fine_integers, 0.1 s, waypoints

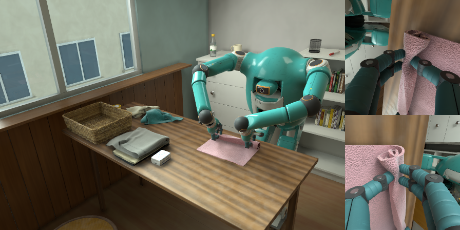R 412 -143 812, -69 -13 -71, -70 -12 70, 5, tips 0 -22 144, 12 2 147, -12 0 146. L 378 42 811, -70 -12 -71, 69 14 -71, 8, tips 0 21 144, 12 -3 147, -12 -4 147. Base. Camera 1603 653 1557, -66 -64 -40, -67 74 -6
41208,-14316,81194,18916,-15807,-6372,549,0,-2180,14442,1151,174,14693,-1152,-17,14631,37807,4218,81120,-16058,-19419,7937,758,0,2127,14427,1151,-295,14656,-1152,-387,14688,0,0,0

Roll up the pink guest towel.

43255,-14013,80018,18836,-15764,-6351,17,0,-1598,14261,1152,-732,14247,-1152,-808,14226,39937,4647,79941,-16031,-19400,7958,0,0,1316,14151,1152,503,14245,-1152,547,14242,-50,-3,2
